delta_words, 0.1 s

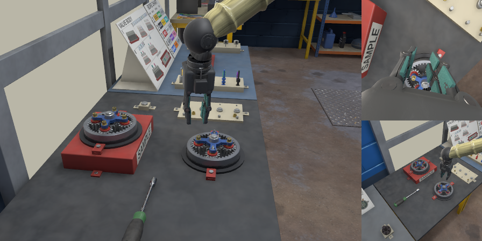R 45 420 823, -2 99 10, 99 1 11, 35. Base. Camera 509, 0 47 88, 100 0 0

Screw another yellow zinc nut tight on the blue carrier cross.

R left 3 down 8 away 44 tipaway 4 ccw 26 tipleft 1 B500500500
